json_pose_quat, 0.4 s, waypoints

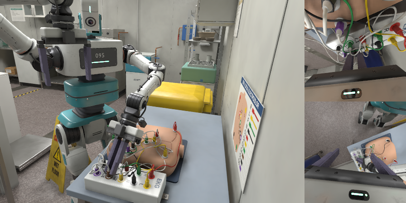R 370 -239 373, 0 0 -100, 0 100 0, 128. L 545 -195 74, 16 -55 -82, 96 27 0, 14. Base. Camera 1048 -482 538, -68 65 -34, 68 73 3
{"right": {"position": [0.370, -0.239, 0.373], "rotation": [0.000, 0.001, 1.000, 0.000], "gripper": 0.128}, "left": {"position": [0.545, -0.195, 0.074], "rotation": [0.240, 0.577, 0.760, -0.180], "gripper": 0.014}, "base": [0.000, 0.000, 0.000]}

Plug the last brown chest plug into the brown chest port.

{"right": {"position": [0.370, -0.240, 0.373]}, "left": {"rotation": [0.240, 0.576, 0.760, -0.181], "gripper": 0.029}}
